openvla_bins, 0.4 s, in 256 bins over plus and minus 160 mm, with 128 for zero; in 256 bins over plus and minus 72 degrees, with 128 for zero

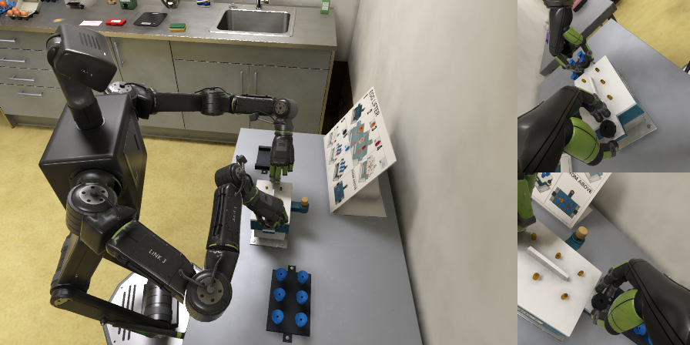R 32 148 1017, -1 72 70, 100 4 -3, 24, tips 15 27 124, 24 66 126, 5 66 125, -10 42 56, -22 42 51. L 59 7 1162, 0 71 70, 12 -69 71, 38, tips 15 -20 124, 24 -73 126, 7 -73 125, -10 -40 66, -21 -39 59. Base. Camera 938, 1 -71 -70

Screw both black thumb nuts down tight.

128 128 128 129 87 88 91 128 126 128 128 131 128 129 131 128 128 127 134 128 126 133 128 128 128 128 128 128 102 128 128 128 128 128 128 128 128 128 128 128 128 128 128 128 128 128 128
